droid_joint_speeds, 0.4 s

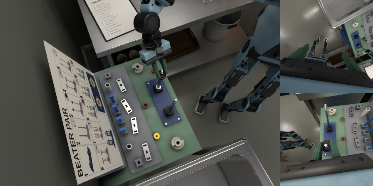R joints 61 110 -81 109 137 -43 -81, 293 -515 977, 37 46 -81, 78 -62 0, 25. L joints 118 0 -71 85 -74 110 -90, 360 -61 1255, 0 0 -100, 0 -100 0, 110. Torso joints 502. Base. Camera 623 -480 1629, -31 -13 -94, -34 94 -1

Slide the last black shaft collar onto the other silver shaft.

[0.00, -0.38, -0.49, -0.30, 0.24, 0.37, -0.49, 1.00, 0.00, 0.00, 0.00, 0.00, 0.00, 0.00, 0.00, 0.00, 0.000, 0.000, 0.000, 0.000]
